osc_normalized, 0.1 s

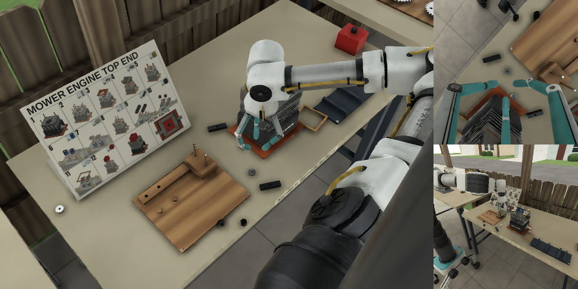R 377 -514 129, 0 0 -100, 99 13 0, 35, tips 0 -24 199, 21 12 199, -20 12 199. Base. Camera 8 103 1024, 40 -48 -79, -77 -64 0

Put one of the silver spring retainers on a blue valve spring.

[-0.003, 0.010, -0.102, -0.001, -0.003, 0.009, 0.60, 0.000, 0.000, 0.000, 0.000, 0.000, 0.000, 0.000, 0.000, 0.000, 0.000, 0.000, 0.000]
